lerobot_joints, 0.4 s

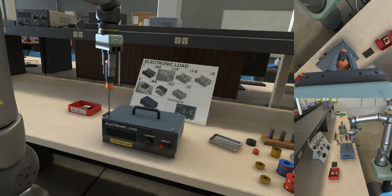R joints 0 -8 -7 104 -1 83 -150, 388 -46 268, 1 1 -100, 60 80 1, 31. Torso joints 442. Base. Camera -194 -362 388, 91 28 -30, 31 -95 6
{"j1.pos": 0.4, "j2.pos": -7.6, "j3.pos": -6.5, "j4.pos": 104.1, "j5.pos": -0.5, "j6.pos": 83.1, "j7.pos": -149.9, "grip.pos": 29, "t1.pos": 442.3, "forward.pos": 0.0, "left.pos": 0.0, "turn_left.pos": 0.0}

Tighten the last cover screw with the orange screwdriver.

{"j1.pos": 4.3, "j2.pos": -7.5, "j3.pos": -3.0, "j4.pos": 104.2, "j5.pos": -0.2, "j6.pos": 83.1, "j7.pos": -96.0, "grip.pos": 20, "t1.pos": 442.0, "forward.pos": -0.1, "left.pos": 0.0, "turn_left.pos": 0.0}
